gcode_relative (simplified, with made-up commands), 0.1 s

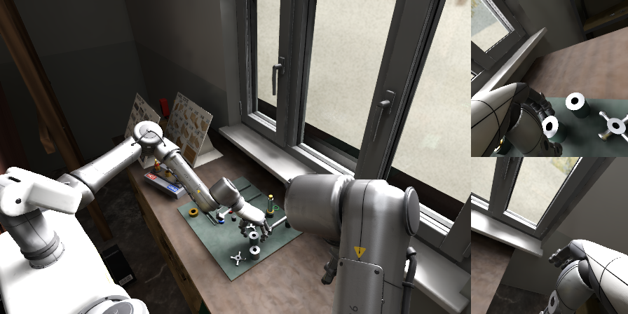R 454 -482 1224, 0 1 -100, 88 -48 0, 104, tips 9 -10 133, 25 112 135, 7 113 135, -11 113 131. L 613 -76 822, 0 0 -100, -56 83 0, 48, tips 13 -19 134, 26 -83 136, 7 -84 136, -11 -43 71. Base. Camera 101 -566 1690, 55 61 -57, 71 -70 -5

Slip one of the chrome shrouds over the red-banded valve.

T2 G91 G1 X-0.2 Y-0.1 Z-0.3 A0.0 B0.0 C0.0 S41.7
T2 M100 (thumb) 0.5 -3.1 0.0
T2 M100 (index) 0.0 3.8 0.0
T2 M100 (middle) 0.0 3.8 0.0
